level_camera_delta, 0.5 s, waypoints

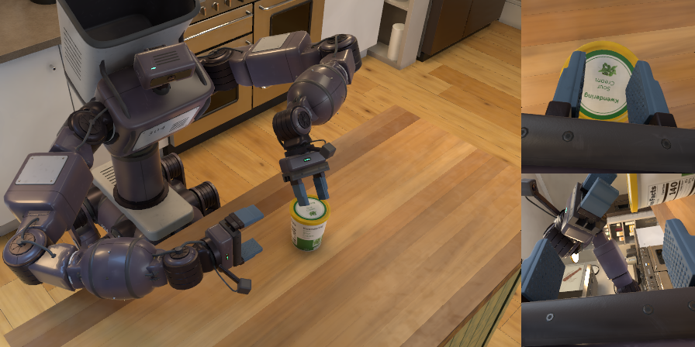R 4 872 816, 80 0 60, 0 100 0, 94. L 137 865 914, 29 73 -62, -90 -1 -43, 40. Camera 1959, 1 66 75, 100 -2 0

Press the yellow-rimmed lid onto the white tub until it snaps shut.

R499500501500500500500 L474435551485500492554
